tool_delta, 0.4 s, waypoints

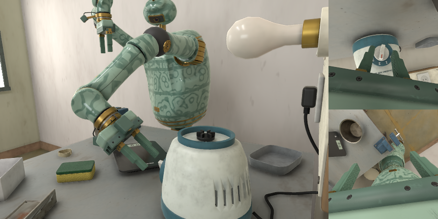R -262 -66 1070, 0 100 0, -48 0 88, 110. L -45 227 521, 72 66 -24, 57 -35 75, 36. Camera 313, -1 20 98, 100 3 0

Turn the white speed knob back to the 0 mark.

R500500500 L491501533
